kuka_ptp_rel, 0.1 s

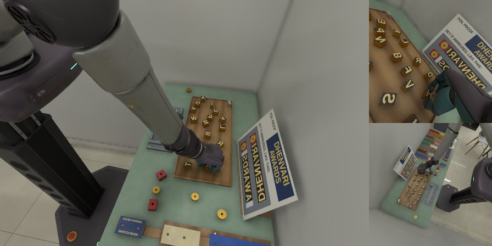R joints 18 77 21 96 -13 -22 -30, 555 60 28, 0 0 -100, 91 42 1, 12, tips 15 27 124, 15 66 125, 7 43 74, -10 40 66, -21 39 60. Torso joints 868. Base. Camera 546 -294 610, -14 67 -73, 98 22 1

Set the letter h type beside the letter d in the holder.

PTP_REL {A1 0.02, A2 -0.02, A3 0.00, A4 0.05, A5 -0.01, A6 -0.02, A7 0.01}
GRIP(10.2)
